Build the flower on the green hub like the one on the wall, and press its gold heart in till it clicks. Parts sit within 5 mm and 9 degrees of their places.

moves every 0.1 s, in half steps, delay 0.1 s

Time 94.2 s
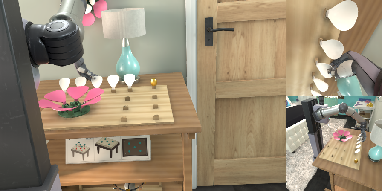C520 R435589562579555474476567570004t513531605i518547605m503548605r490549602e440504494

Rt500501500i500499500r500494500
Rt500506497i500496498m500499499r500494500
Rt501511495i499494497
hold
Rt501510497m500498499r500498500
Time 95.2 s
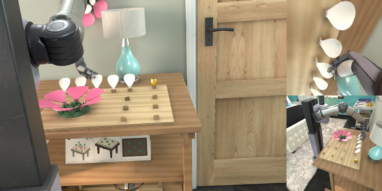C520 R435587562579555474476567570000t513534605i517545606m503545605r489539603e440502493

R485480398480480494500
R480472386482478494500
R471470371486476495500
R462472358488474495500
R455480346490472495500
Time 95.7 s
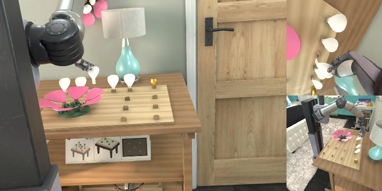C520 R433575557580556479472566570000t513534605i517545606m503545605r489539603e443491488

R449488341492472497500
R447498339494472498500e479486488
R449510347496474500500e476498498
R452522359496476500500e471510508
R458534382498480500500e466522519
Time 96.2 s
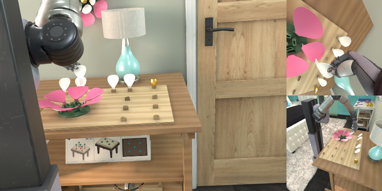C520 R422570532582557495460564566000t513534605i517545605m503545605r489539603e440475475

R464542405498482502500
R474544432498486502500
R484540452498490502500
R491532469
R494522479
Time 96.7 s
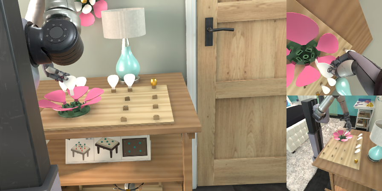C520 R416577518581558503452563561000t513534605i517545605m503545605r489539603e434475474

hold
R497506490
hold
hold
hold
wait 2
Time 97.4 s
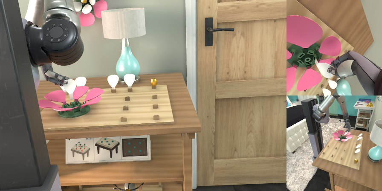C520 R416579518581558504452563561000t513534605i517545605m503545605r489539603e433476474

R497502492
hold
R495502492
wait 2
R497502490
hold
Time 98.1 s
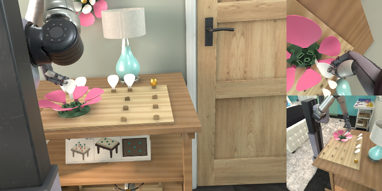C520 R415579518581558503452563561000t513534605i517545605m503545605r489539603e433476474

R497504490500498500500
R497508488500496498500t500509497r500500499
R495514488502494498500
R495516488
R495516490
R497514490
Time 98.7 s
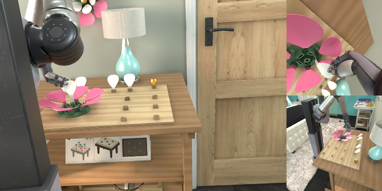C520 R415581518582557506451563560000t513534605i517545605m503545605r489540602e431476474

R497512492
R497512492
R495512492
R497512490
R497514488
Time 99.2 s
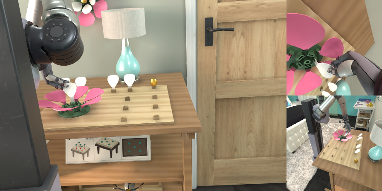C520 R415583518582557506451563560000t512534605i517545605m503545605r489540602e430477475

R499516488
R497516488
hold
hold
R497502492
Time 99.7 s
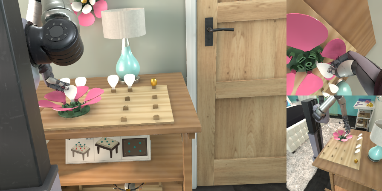C520 R416585517582557506451563560000t512534605i517545605m503545605r489540602e429479476

R497502492
hold
hold
Rt500504499i500497499m500499499
Rt500501500i500500501m500499500
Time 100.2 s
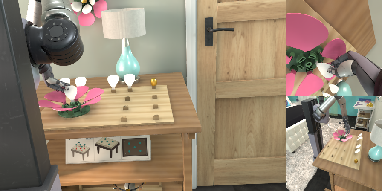C520 R416585517582557506451563560000t512534605i517545606m503545605r489540602e429479476

Rt500499500i500502500m500502500r500502500
Rt500497500i500503499m500503500r500503500
Rt500496500i500503499m500504500r500505500
Rt500492500i500508499m500507500r500513500
hold
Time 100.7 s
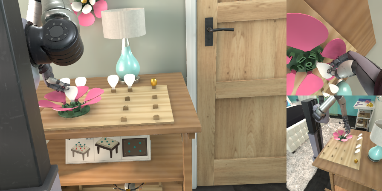C520 R416585517582557506451563560009t512529605i517550606m503550605r489546602e429479476

Rr500509500
hold
Rm501501500
hold
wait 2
R497500490
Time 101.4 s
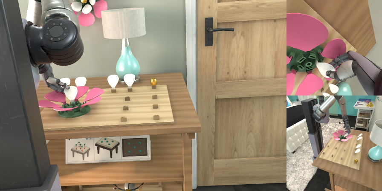C520 R416585517582557506451563560018t512524605i517555606m504555605r489555602e429479476

hold
R497498490
R493496489
R485490489e513538539
R473482490
R459474488
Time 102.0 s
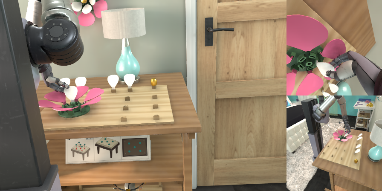C520 R415584517582557506451563560018t512524605i517555606m504555605r489555602e429478476

R459468490
R468464495500502500500
R491464509498506500500
R516470525496510498500
R542478546494514498500
